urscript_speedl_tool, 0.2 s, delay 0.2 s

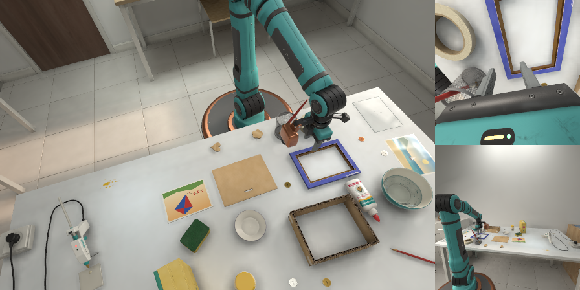R 280 810 540, -1 100 0, 28 1 -96, 52. Base. Camera 890, -8 82 56, 99 10 0

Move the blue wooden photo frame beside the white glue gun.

speedl(in_tool([0.009, -0.001, 0.000, 0.00, 0.00, 0.00]), a=5)
rq_move(135)
set_base([0.000, 0.000, 0.00])
